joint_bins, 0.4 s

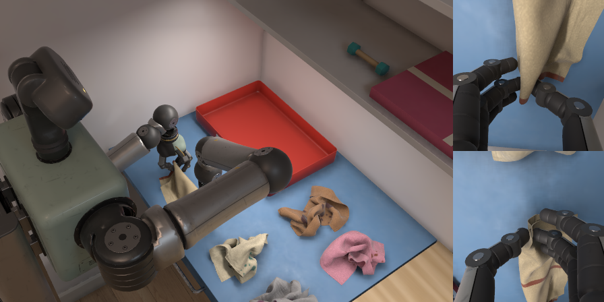R joints 91 3 -122 98 -56 -6 9, 438 28 51, 5 4 -100, -99 9 -5, 0, tips 0 -7 143, 23 22 147, 0 11 144, -23 22 146. L joints 0 3 1 114 9 -110 -13, 458 268 51, 6 1 -100, -99 8 -6, 0, tips 0 6 142, 23 -22 147, 0 -11 144, -23 -21 146. Torso joints 803. Base. Camera -92 -763 1349, 41 55 -73, 81 -59 1

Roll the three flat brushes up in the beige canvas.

131 131 129 135 128 122 131 0 128 128 128 128 128 128 128 128 128 128 128 128 126 128 129 134 128 130 127 0 128 128 128 128 128 128 128 128 128 128 128 128 128 128 128 128
